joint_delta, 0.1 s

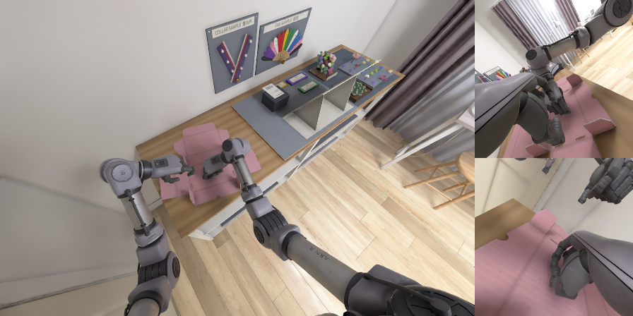R joints 31 -15 72 39 -95 -78, 543 7 781, 1 25 -97, -2 97 25, 0, tips 14 41 105, 21 51 107, 5 44 68, -12 41 60, -27 39 54. L joints 28 -2 104 53 -111 -51, 517 100 914, 2 -24 -97, -14 96 -24, 20, tips 16 -22 108, 23 -70 109, 5 -44 74, -11 -40 65, -27 -38 59. Torso joints 554. Base. Camera 223 -21 1490, 47 -15 -87, -32 -95 0

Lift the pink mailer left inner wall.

R496509479521511487500t499496502i500501502m500500500r500500499l500500500 L424508581519495518496t500496500i500504499m500500500r500500500l500501500 T499 B500500500
